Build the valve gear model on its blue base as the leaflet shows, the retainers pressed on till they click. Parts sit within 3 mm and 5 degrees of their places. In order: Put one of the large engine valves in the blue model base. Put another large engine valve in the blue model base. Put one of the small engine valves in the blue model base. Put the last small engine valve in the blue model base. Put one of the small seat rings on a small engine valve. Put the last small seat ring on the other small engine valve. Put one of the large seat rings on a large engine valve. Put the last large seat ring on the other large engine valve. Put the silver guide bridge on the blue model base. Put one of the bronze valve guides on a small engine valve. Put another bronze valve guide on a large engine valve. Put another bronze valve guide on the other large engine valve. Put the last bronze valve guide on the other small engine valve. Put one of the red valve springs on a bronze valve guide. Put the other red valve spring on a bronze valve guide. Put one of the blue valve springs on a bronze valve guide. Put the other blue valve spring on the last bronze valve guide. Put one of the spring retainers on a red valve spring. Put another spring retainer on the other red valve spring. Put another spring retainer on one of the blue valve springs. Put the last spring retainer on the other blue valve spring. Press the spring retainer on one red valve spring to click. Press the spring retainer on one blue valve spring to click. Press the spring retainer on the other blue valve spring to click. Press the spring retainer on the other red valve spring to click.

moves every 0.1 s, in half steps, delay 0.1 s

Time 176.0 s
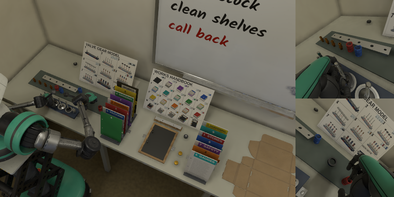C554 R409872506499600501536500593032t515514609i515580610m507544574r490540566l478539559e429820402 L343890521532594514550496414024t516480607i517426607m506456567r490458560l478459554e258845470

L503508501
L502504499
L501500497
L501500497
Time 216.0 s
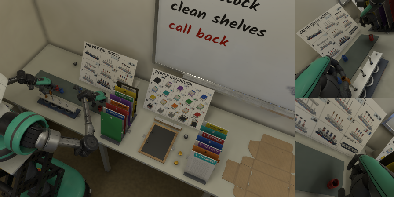C554 R425873510500600501566500575031t516515608i516579608m507543574r490540566l479539559e425825407 L344861522514598489418505443003t518467607i518443608m506455562r490458556l478458551e238829486

L500504500
L500508500
L500510500
L500510500
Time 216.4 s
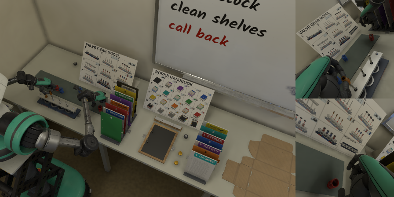C554 R425873510500600501566500575031t516515608i516579608m507543574r490540566l479539559e425825407 L344862522514599490418506443003t518467607i518443608m506455562r490458556l478458551e238829486

L500510500
L499508498
hold
hold
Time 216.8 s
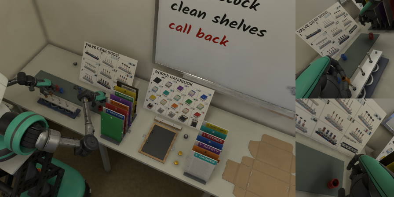C554 R425873510500600501566500575031t516515608i516579608m507543574r490540566l479539559e425825407 L344865522514598490418506443003t518467607i518443608m506455562r490458556l478458551e238830485

hold
L498510501
L498524501
L500536500
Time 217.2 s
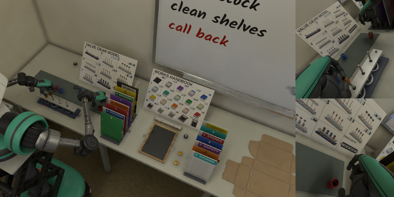C554 R425873510500600501566500575031t516515608i516579608m507543574r490540566l479539559e425825407 L344866522514599490418506443003t518467607i518443608m506455562r490458556l478458551e238830485

L500544500
L500544500
L498536501
L498530501501500502500
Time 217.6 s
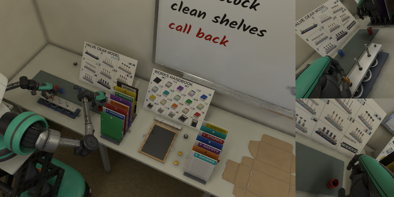C554 R425873510500600501566500575031t516515608i516579608m507543574r490540566l479539559e425825407 L344875522514598490418506443003t518467607i518443608m506455562r490458556l478458551e238832483

L500524500
L500518500
L500512500
L500506500
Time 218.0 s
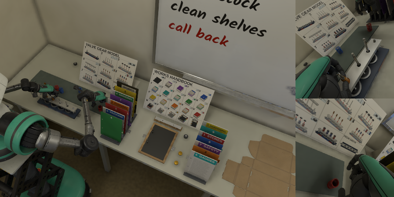C554 R425873510500600501566500575031t516515608i516579608m507543574r490540566l479539559e425825407 L344880522513599490418505443003t518467607i518443608m506455562r490458556l478458551e239833482

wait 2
Rt500500501i500501502m500500501
Rt501496508i501506510m499501512
Rt501487514i503516516m498510532
Rt499478514i503525512m499538547
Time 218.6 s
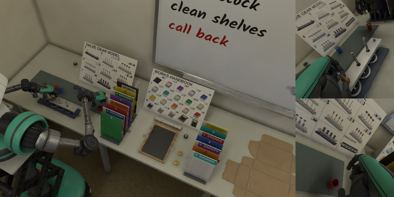C554 R425873510500600501566500575033t516514610i516581611m506543577r490540566l479539559e425825407 L344881522513599490418506443003t518467607i518443608m506455562r490458556l478458551e239833481

Rt499478508i505518506m500560538
Rt500487502i506509501m501545520
Rt500495500m501527502
Rt499497499m501512499
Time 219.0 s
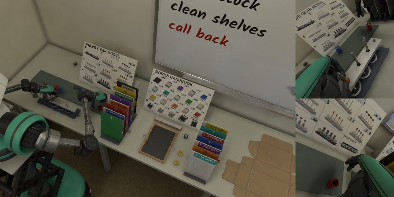C554 R425873510500600500566500575095t516490624i521606624m505595626r490540566l479539559e425825407 L344881522513599490418506443003t518467607i518443608m506455562r490458556l478458551e239833481

hold
R500500500t499503501i500498501m501496500 Lt499498499i501504498
R500508500t500509502i500492501m500488500 Lt499499499i500501499
R499516498t500515501i500489501m500488500 L500498500t500501500i500499500
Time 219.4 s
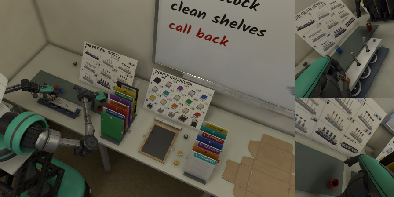C554 R425873510500600501566500575096t515488623i524605624m506605625r490540566l479539559e425825407 L344881522513599490418506443003t518467607i518443608m506455562r490458556l478458551e239833481

R499524498i500488500m500488500 Lt500502500i500499500
R499526498t500509500i500489500m500488500 L500496500t500503500i500498500
R499524498498498501500t500510500i500489500m500488500 L496486502t500503500i500498500
R500520500t500513500i500488500m500490500 L495472507t500506501i499493500m500501502r500501501l500501501
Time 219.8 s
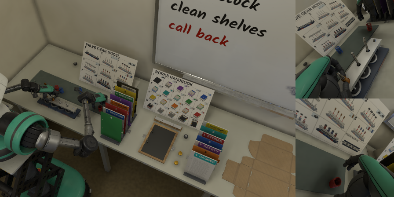C554 R425878510500600500566500575071t515503624i523591625m506588625r490540566l479539559e423826407 L344880522513599490418505443005t518469607i518441608m506455562r490458556l478458551e239833481

R498510501500500500500i500490500m500495500 L492450514t499509500i498488499m500501506r500503503l501502503
Rt500503500i500495500m500497500 L485432522500498500500t499506499r500502506l500502505
Rt500498500i501500500 L478430535500496500500t499503499m500500506
Rt500503500i500498500m500496500 L472442545501496502500m500500506r500500503
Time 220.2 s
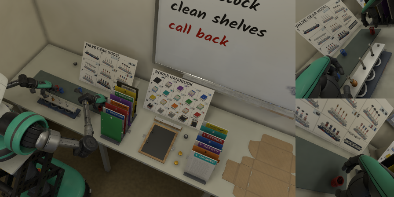C554 R424880510500600500565500576049t515515624i523578626m506579625r490540566l479539559e423827407 L342871525514599491418506443019t517477607i517431608m506456567r490460559l479460554e237830484

Rt500501500i500499500m500499500 L466474555501494502500r500500502l501500502
Rt500503500i500498500m500498500 L460508565501494502500m500500504r500500502
Ri500500499m500501500 L456538570500494500500r500500502l501500502
Ri500500499m500501500 L455556572500494500500r500500502l500500502
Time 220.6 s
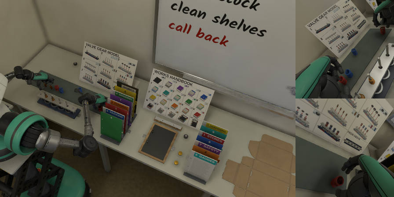C554 R424880510500600500565500576047t515515625i524578626m506577625r490540566l479539559e423827407 L335864537513599492421505440020t517477606i517429607m506456573r490460563l479461557e234825488

Ri500501500 L453566573501492502500r500500502
L455564572501492502500r500500502l500500502
L458558566501494502500
L464550556501494502500
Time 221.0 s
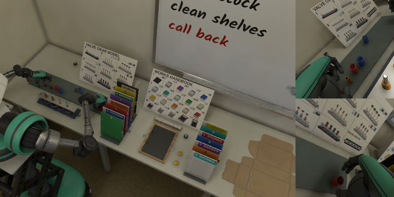C554 R424880510500600500565500576047t515516625i524578625m506578625r490540566l479539559e423827407 L325878553513599492424505436020t517477606i517429607m506456574r490460565l479461559e235825488

L474538539
L484524525503498501500
L491510512
L497502504
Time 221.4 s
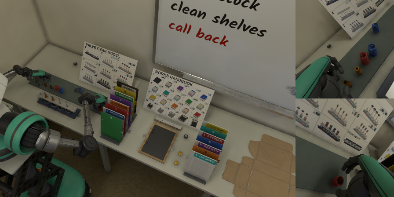C554 R424880510500600500565500576047t515516625i524578625m506578625r490540566l479539559e423827407 L319886562512599493425504434020t517477606i517429607m506456574r490460566l479461560e238826490

hold
hold
L501508502500498500500t501495500i501505500
L501516502
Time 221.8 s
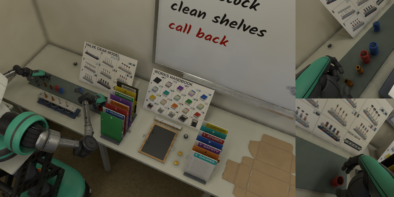C554 R424880510500600500565500576047t515516625i524578625m506578625r490540566l479539559e423827407 L319887563512599493426505433020t517477606i517429607m506456574r490460566l479461560e238826490

L501520502
L500520500i500504500
L498514501t500499500i500504500
L500506500t500499500i500504500
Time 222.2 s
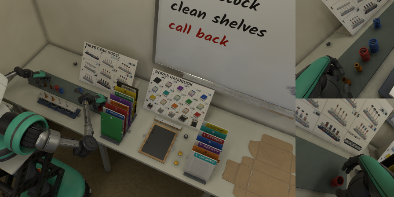C554 R424880510500600500565500576047t515516625i524578625m506578625r490540566l479539559e423827407 L319891563512599493426504433012t518472606i518434607m506456574r490460566l479461560e240828490

L500502500t500497500i501505500
Lt500496500i501504500
Li500505500
Lt500497500i500505500
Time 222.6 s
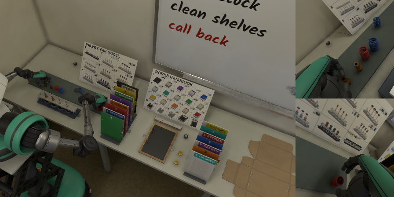C554 R424880510500600500565500576047t515516625i524578625m506578625r490540566l479539559e423827407 L319892563512599493426504433006t518469606i518440607m506456574r490460566l479461560e240828489

Lt500497500
Lt500499500i500501500
Lt500499499i500501499m500500499r500500499l500500499
Lt501497498i501504498m500500497r500500497l500500497
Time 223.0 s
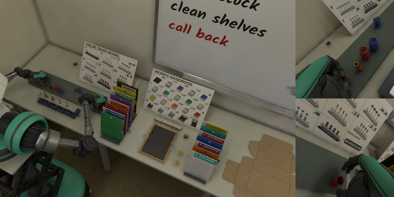C554 R424880510500600500565500576047t515516625i524578625m506578625r490540566l479539559e423827407 L319892563512599493426504433003t517467607i518442608m506456574r490460566l479461560e240828489

Ll501500497
Lt500496498i501505498m500500497r500500497
L500496500t500496498i501505498m500500497r500500497l501499497
L500488500m500500497
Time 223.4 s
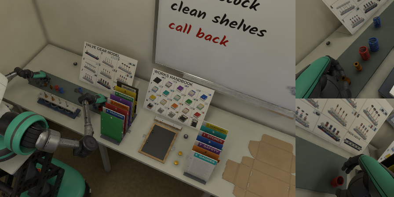C554 R424880510500600500565500576047t515516625i524578625m506578625r490540566l479539559e423827407 L319892563512599493426504433002t518467606i519443608m507456571r490460563l479461557e240828489

L501476497m500500497r500500497
L509462491m500500497r500500497l500500498
L515452481
L527446467500502500500m500500497r500499497l500500498
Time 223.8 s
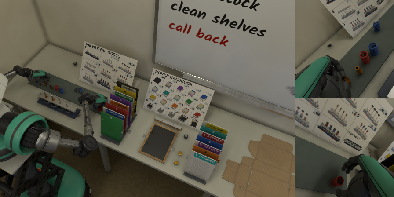C554 R424880510500600500565500576047t515516625i524578625m506578625r490540566l479539559e423827407 L320885562512599494426505433002t518466606i519443608m507456567r490460559l479460554e238827490

L538444452500504500500
L549448439500506500500m500500497l500499498
L556454431500506500500
L560458426502506499500m500499498r499499499
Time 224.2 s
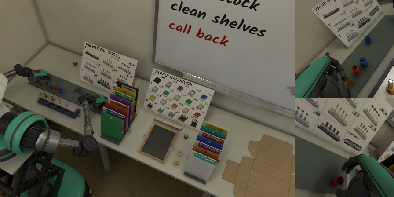C554 R424880510500600500565500576047t515516625i524578625m506578625r490540566l479539559e423827407 L329874551512599494424505435002t518466606i519443608m507456564r491459557l479459552e236826489

L562462425501508497500
L562464425499508498500
L564468424500506500500r500498499l500499500
L564472424500506500500
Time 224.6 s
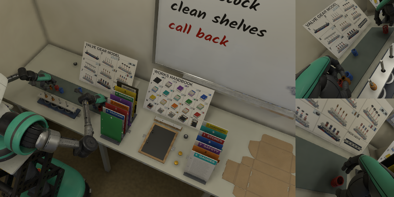C554 R424880510500600500565500576047t515516625i524578625m506578625r490540566l479539559e423827407 L342866534512599494421506439002t518466606i519443608m507455562r490458556l478459551e239829488

L561476428499506498500
L552482437499506498500
L543488449502506499500
L527494467
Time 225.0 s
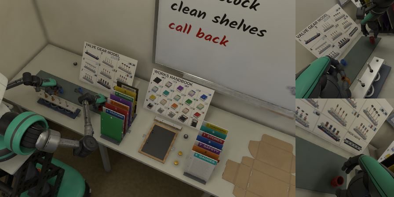C554 R424880510500600500565500576047t515516625i524578625m506578625r490540566l479539559e423827407 L354862520513599494419507442002t518466606i519443608m507455562r490457556l478458551e247833487

L516498480499502498500
L506500490
hold
L500500500
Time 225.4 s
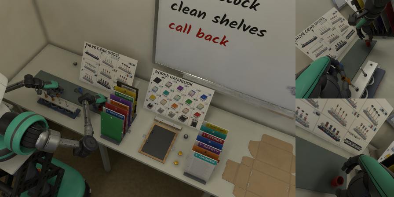C554 R424880510500600500565500576047t515516625i524578625m506578625r490540566l479539559e423827407 L357862516513599494418507443002t518466606i519443608m507455562r490457556l478458551e250835486

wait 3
L498502501
L498506501498500501500
L499510498
L501510497
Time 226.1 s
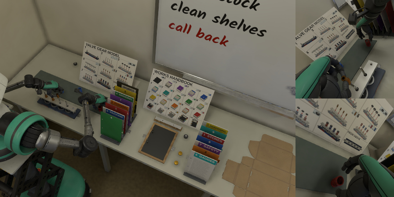C554 R424880510500600500565500576047t515516625i524578625m506578625r490540566l479539559e423827407 L357862516513599493418507443002t518466606i519443608m507455562r490457556l478458551e250835486

L500510500
L500510500
hold
hold
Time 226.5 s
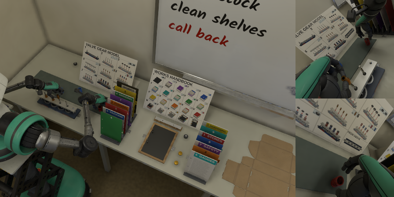C554 R424880510500600500565500576047t515516625i524578625m506578625r490540566l479539559e423827407 L357865516513599493418507443002t518466606i519443608m507455562r490457556l478458551e250836486

hold
L498510501
L498524501
L499538498
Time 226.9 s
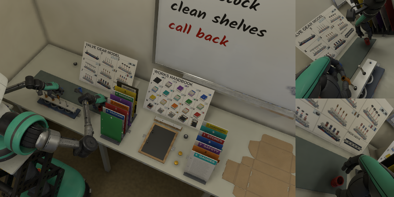C554 R424880510500600500565500576047t515516625i524578625m506578625r490540566l479539559e423827407 L357866516513599493418507443002t518466606i519443608m507455562r490457556l478458551e250836485

L499544498501500497500
L498542501
L498536501
L500530500
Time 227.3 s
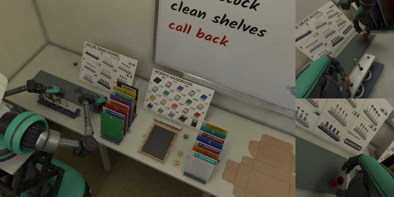C554 R424880510500600500565500576047t515516625i524578625m506578625r490540566l479539559e423827407 L357874516514599493418507443002t518466606i519443608m507455562r490457556l478458551e249837482

L499526498
L499518498
L500512500
hold
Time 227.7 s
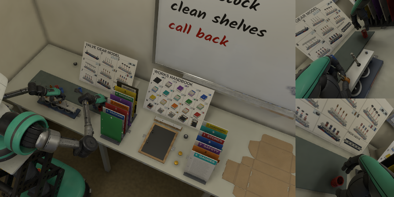C554 R424880510500600500565500576047t515516625i524578625m506578625r490540566l479539559e423827407 L356880516514599493418507443002t518466606i519443608m507455562r490457556l478458551e249838481

hold
hold
Lt500498499i500503498
L500498500t499500500i500501500
Lt500501500i500499500
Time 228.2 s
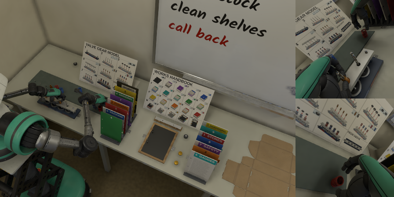C554 R424880510500600500565500576047t515516625i524578625m506578625r490540566l479539559e423827407 L357881516514599493418508443002t518466606i519443608m507455562r490457556l478458551e249838481

Lt500502500i500498500
L497488504t500503501i500497500e497492511
L495472507t500504501i500497500
L490450515t500508501i499491500m500501504r500502504l501502502
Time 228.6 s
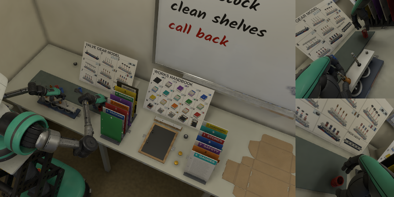C554 R424880510500600500565500576047t515516625i524578625m506578625r490540566l479539559e423827407 L356879516514599493418508443006t518469607i519440608m507455562r490457556l478458551e248838482

L485434522t499508500i498489500m500502507r500501504l500501503
L476432536499500503500m500501508r500502507l501502505
L468444549t499502499m500501507l500501504
L459474563m500500505r500500504
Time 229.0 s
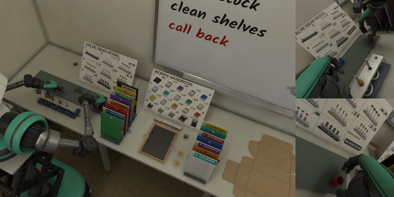C554 R424880510500600500565500576047t515516625i524578625m506578625r490540566l479539559e423827407 L352866523513599493418507443019t517477607i517429608m507457570r490459561l478460555e246833487

R500500500 L453504573r500500502l500500502
L451530577499500503500r500500502
L451550577l500500502
L452562574r500500502
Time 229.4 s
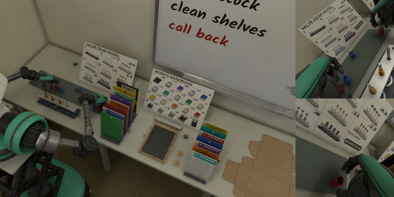C554 R424880510500600500565500576047t515516625i524578625m506578625r490540566l479539559e423827407 L344867536512599492418506443019t516477606i517429608m507457574r490459564l478460558e242828490

L454564571501500502500r500501501
L458560561m500500501l501500501
L466554550
L476540536500500500500
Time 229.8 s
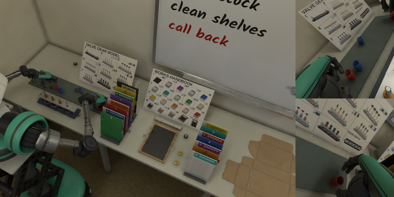C554 R424880510500600500565500576047t515516625i524578625m506578625r490540566l479539559e423827407 L333882553511599492418504443019t516477606i517429608m507457574r490460566l479460559e242827492

L486524524
L492512511
L497504504
hold
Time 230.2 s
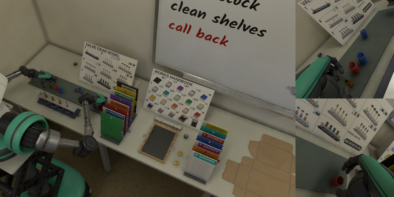C554 R424880510500600500565500576047t515516625i524578625m506578625r490540566l479539559e423827407 L330887557511599492418504444019t516477606i517429608m507457575r490460566l479460559e244827492

L500498500
Lt501497500i501503499
L500508500t501495500i501506500
L500516500499500503500
L500518500i500505500
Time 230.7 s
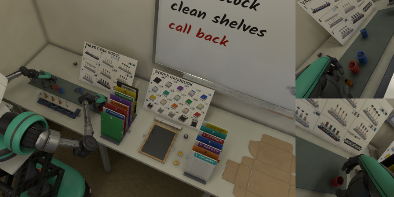C554 R424880510500600500565500576047t515516625i524578625m506578625r490540566l479539559e423827407 L330888557511599492418504443014t517474606i518433608m507457575r490460566l479460559e244828492

L500516500i500505500
L500512500t500499500i500505500
L500508500t500498500i501505500
Lt500496500i501505500
